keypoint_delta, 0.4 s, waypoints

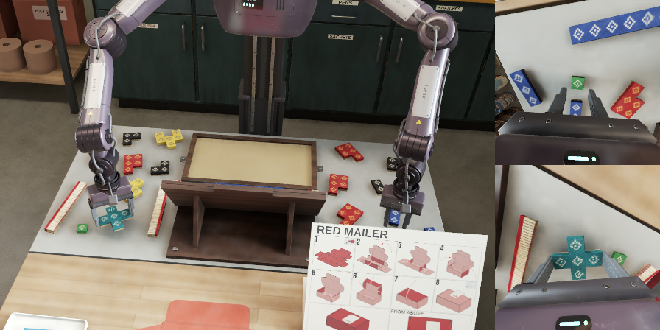R -354 1172 1133, 0 100 0, -91 0 -42, 89. L 448 1164 1114, 0 100 0, -95 -1 30, 41. Base. Camera 1204, 2 65 76, 100 -2 0

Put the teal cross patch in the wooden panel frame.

R586473612502499483500500515 L500500500 B500500500
